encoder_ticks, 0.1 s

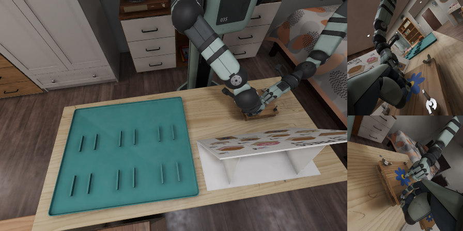R joints 111 18 40 75 10 -49 -107, 534 -66 54, 2 0 -100, -23 97 -1, 7, tips 17 37 67, 17 68 105, 3 45 105, -8 34 55. L joints 110 24 20 100 -37 -9 -74, 483 26 40, 2 -47 -88, -37 82 -44, 0, tips 18 -37 68, 14 -43 105, 5 -37 63, -9 -34 56. Torso joints 650. Base. Camera 797 -431 619, -51 10 -85, 25 97 -4
3308,2248,2498,2898,2159,1491,827,7,17,37,67,17,68,105,3,45,105,-8,34,55,3302,2322,2275,3190,1623,1950,1205,0,18,-37,68,14,-43,105,5,-37,63,-9,-34,56,650,0,0,2048

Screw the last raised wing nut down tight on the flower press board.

3308,2289,2541,2949,2203,1576,875,7,18,37,68,18,68,104,3,44,104,-8,34,55,3286,2312,2276,3177,1632,1953,1208,0,18,-38,68,11,-50,106,5,-36,63,-9,-34,55,649,0,0,2048
